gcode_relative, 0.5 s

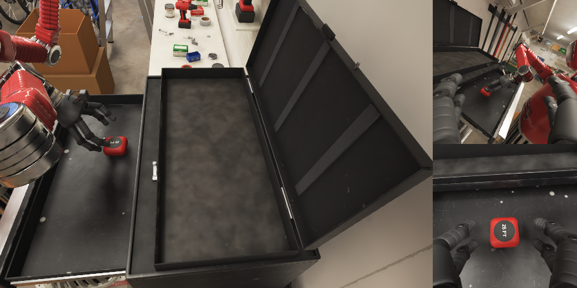R 373 28 88, 62 -2 -79, -4 -100 0, 87, tips 18 -51 147, 18 52 147, -18 52 147, -18 -52 147. L 250 362 329, 34 -94 -10, -85 -35 39, 126, tips 18 74 147, 18 -74 147, -18 -74 147, -18 74 147. Camera 607 -525 684, 13 63 -77, 99 -11 7

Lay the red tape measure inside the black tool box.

T1 G91 G1 X8.8 Y1.9 Z-38.5 A-0.1 B0.1 C1.2 S74.8
T1 M100 (thumb) 0.0 1.8 0.0
T1 M100 (index) 0.0 -5.8 -0.1
T1 M100 (middle) 0.0 -5.8 -0.1
T1 M100 (ring) 0.0 4.8 -0.1
